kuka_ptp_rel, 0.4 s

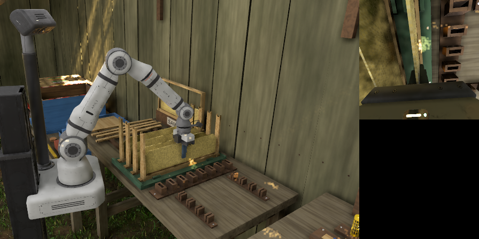R joints 3 25 110 0 45 -19, 551 -24 82, 0 0 -100, 28 -96 0, 2. Torso joints 400. Base. Camera 65 -1247 748, 33 88 -34, 94 -34 3

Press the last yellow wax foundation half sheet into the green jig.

PTP_REL {A1 0.00, A2 0.98, A3 0.34, A4 0.00, A5 -1.32, A6 0.00}
GRIP(0.4)
